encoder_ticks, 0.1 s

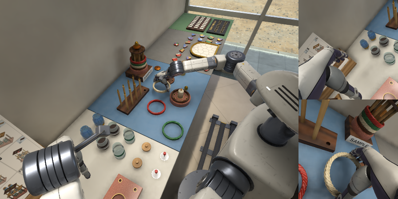R joints 91 38 -94 93 57 -69 66, 658 -159 62, 0 0 -100, 100 -7 0, 96, tips 15 -21 118, 22 113 121, 4 111 123, -12 107 122, -28 102 104. L joints 7 94 37 105 96 -96 18, 411 471 329, 0 0 -100, -100 0 0, 96, tips 15 12 123, 21 -106 124, 4 -106 125, -13 -107 122, -28 -104 102. Torso joints 570. Base. Camera 122 426 792, 51 -44 -74, -68 -73 -3
3087,2476,977,3101,2700,1263,2804,96,15,-21,118,22,113,121,4,111,123,-12,107,122,-28,102,104,2132,3122,2468,3242,3136,956,2248,96,15,12,123,21,-106,124,4,-106,125,-13,-107,122,-28,-104,102,570,0,0,2048

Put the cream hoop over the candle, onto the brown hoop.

3140,2527,990,3191,2741,1207,2813,96,13,-14,120,21,101,124,4,105,124,-12,105,122,-28,104,103,2132,3121,2468,3243,3134,956,2249,96,15,12,123,21,-106,124,4,-106,125,-13,-107,122,-28,-104,102,571,0,0,2048
